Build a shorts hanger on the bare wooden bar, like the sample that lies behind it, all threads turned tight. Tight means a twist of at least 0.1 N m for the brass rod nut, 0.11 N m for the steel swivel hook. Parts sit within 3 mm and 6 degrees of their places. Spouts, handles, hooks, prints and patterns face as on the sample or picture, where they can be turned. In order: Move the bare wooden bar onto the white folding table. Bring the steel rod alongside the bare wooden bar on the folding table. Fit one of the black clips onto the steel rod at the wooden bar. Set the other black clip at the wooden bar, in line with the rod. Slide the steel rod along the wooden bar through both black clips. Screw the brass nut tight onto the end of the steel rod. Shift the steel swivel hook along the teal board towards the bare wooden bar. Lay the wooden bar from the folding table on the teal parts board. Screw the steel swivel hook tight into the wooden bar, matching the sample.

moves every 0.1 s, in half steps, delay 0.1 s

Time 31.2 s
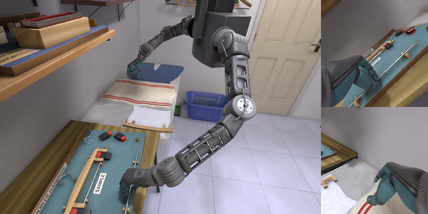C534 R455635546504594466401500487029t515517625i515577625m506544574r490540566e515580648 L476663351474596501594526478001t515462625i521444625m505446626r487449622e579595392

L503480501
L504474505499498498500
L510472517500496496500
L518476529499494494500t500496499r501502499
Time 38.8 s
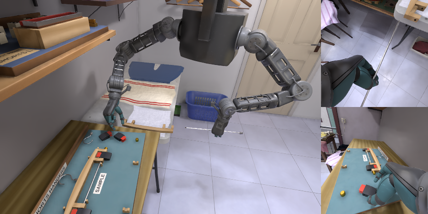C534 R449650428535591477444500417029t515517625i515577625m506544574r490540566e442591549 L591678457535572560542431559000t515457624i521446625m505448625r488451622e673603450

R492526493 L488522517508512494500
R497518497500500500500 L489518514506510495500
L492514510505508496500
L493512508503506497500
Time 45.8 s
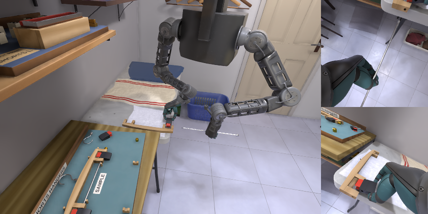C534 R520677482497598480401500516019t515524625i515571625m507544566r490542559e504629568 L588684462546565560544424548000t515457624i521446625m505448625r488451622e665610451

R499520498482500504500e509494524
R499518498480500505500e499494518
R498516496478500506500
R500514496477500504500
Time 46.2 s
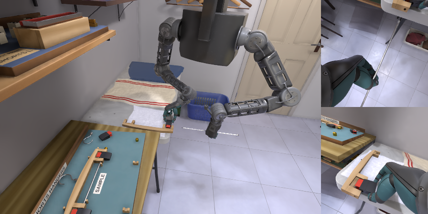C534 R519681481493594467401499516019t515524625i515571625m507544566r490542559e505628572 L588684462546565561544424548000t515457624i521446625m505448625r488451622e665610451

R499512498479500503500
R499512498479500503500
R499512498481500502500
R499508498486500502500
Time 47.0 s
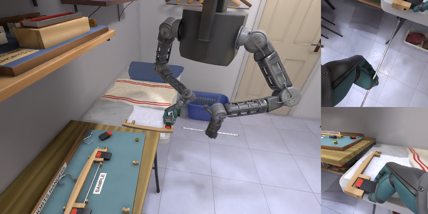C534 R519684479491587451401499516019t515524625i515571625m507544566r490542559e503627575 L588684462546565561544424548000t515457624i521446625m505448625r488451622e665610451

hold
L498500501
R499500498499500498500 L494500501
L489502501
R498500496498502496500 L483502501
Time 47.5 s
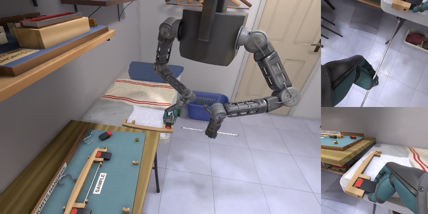C534 R519684479492587451401500516019t515524625i515571625m507544566r490542559e503627575 L588684462546565561544424548000t515457624i521446625m505448625r488451622e665611451

L477504504
R501500497501502497500 L474504505499502498500
L471506504
L471506504
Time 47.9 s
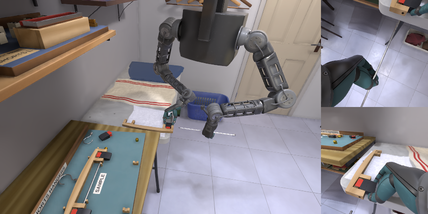C534 R519684479493587451402501517019t515524625i515571625m507544566r490542559e503627575 L582685463547565560544424548000t515457624i521446625m505448625r488451622e659615451

L476504505
L482504504
L487502501
L491502500
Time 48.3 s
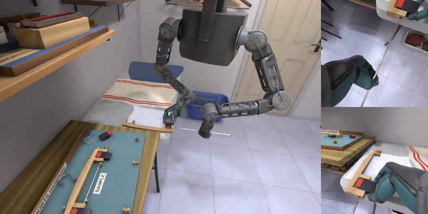C534 R519684478493587451402501517019t515524625i515571625m507544566r490542559e503627575 L578686463547565560544424548000t515457624i521446625m505448625r488451622e656617452

hold
hold
hold
hold
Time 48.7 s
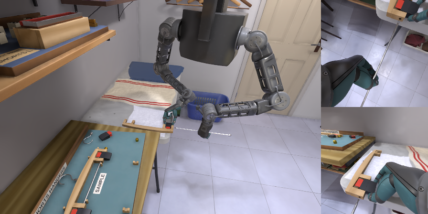C534 R519684478493587451402501517019t515524625i515571625m507544566r490542559e503627575 L578686463547565560544424548000t515457624i521446625m505448625r488451622e655617452

hold
R498502501 L498500501
L496500502
L494500501
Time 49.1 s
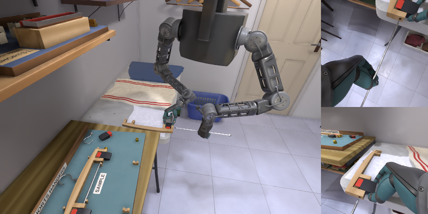C534 R519684479493587451401501517019t515524625i515571625m507544566r490542559e503627575 L577686464547565560544424548000t515457624i521446625m505448625r488451622e655617452

L492500502
L492500502
L490500502
L489500501
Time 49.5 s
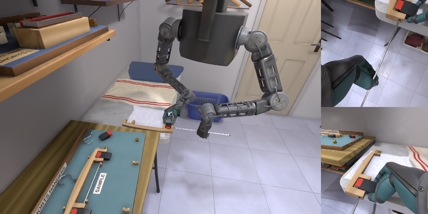C534 R519684479493587451401501517019t515524625i515571625m507544566r490542559e503627575 L576687464547565560544424548000t515457624i521446625m505448625r488451622e654618452

L487500501
L490500502
L492500502
L494500501
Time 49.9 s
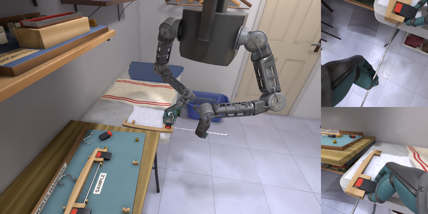C534 R519684479493587451401501517019t515523625i515571625m507544566r490542559e503627575 L574687464547565560544424548000t515457624i521446625m505448625r488451622e651619452

hold
Li500502500
hold
Li500503499
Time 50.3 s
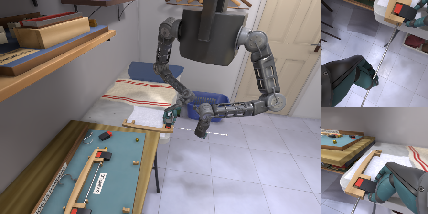C534 R519684479493587451401501517019t515524625i515571625m507544566r490542559e503627575 L573687464547565560544424548000t515457624i521445625m505448625r488451622e651619452

hold
hold
L498498501
L496498502
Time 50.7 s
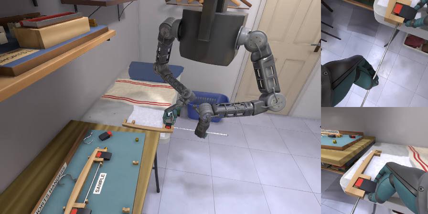C534 R519684479493587451401501517019t515524625i515571625m507544566r490542559e503627575 L573687464547565560544424548000t515457624i521446625m505448625r488451622e651619452

L494500501
L491500500
L489500501
L487500501
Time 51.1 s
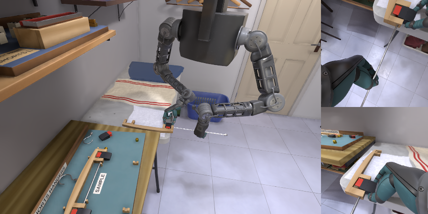C534 R519684479493587451402501517019t515524625i515571625m507544566r490542559e503627575 L571687464547565560544424548000t515457624i521446625m505448625r488451622e649620452

L486500502
L483500501
L479500503
L477500504
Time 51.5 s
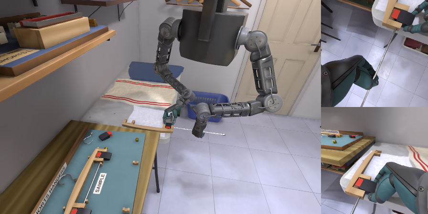C534 R519684479493587451402501517019t515524625i515571625m507544566r490542559e503627575 L568687465547565560544424548000t515457624i521446625m505448625r488451622e646621452

L477498504
L477498504
L479500503
L477500504
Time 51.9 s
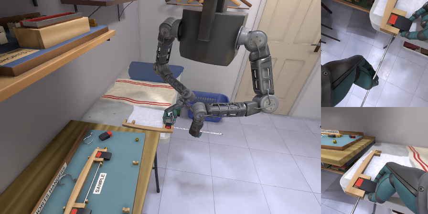C534 R519684479493587451402501517019t515524625i515571625m507544566r490542559e503627575 L563687466547565560544424548000t515457624i521446625m505448625r488451622e642623452

L477500504
L477500504
L479500503
L479498503
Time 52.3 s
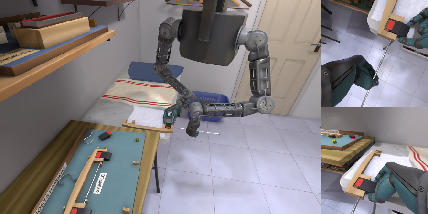C534 R519684479493587451402501517019t515524625i515571625m507544566r490542559e503627575 L559687466547565560544424548000t515457624i521446625m505448625r488451622e638624453

L483498501
L489500501
hold
hold
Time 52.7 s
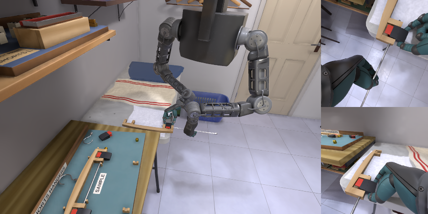C534 R519684479493587451402501517019t515524625i515571625m507544566r490542559e503627575 L557687467547565560544424548000t515457624i521446625m505448625r488451622e635625453

hold
L496500502
L490500502
Rt499506499m500500501r500500501 L477500504
L467500504
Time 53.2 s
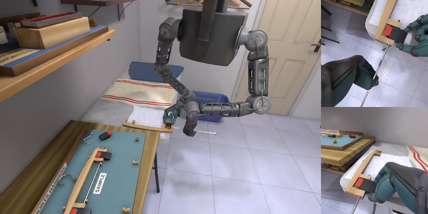C534 R519684479493587451402501517019t515524625i515571625m507544566r490542559e503627575 L555687467547565560544424548000t515457624i521446625m505448625r488451622e635625453

L457498507
L452498506
L454500506
L460500505
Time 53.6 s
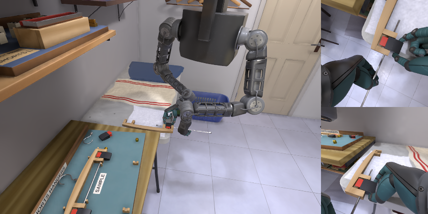C534 R519684479492587451402501517019t514524624i515571625m507544567r490542560e503627575 L546687469547565560544424548000t515457624i521446625m505448625r488451622e625626454

L471500504
L484500503
L495500502
L498498501
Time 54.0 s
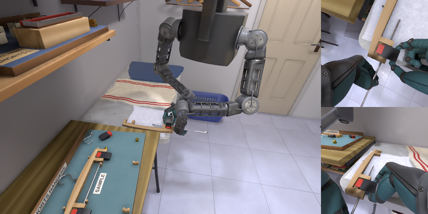C534 R519684479493587451402501517019t514524624i515571625m507544567r490542560e503627575 L542687469547565560544424548000t515457624i521446625m505448625r488451622e621627454

hold
hold
Rt501504499i501496499 L500500500t500497499
Rt500501500i500498500 Lt500499500i500501500
Rt500499500i500501500 Lt500501500i500499500m500499500r500499500
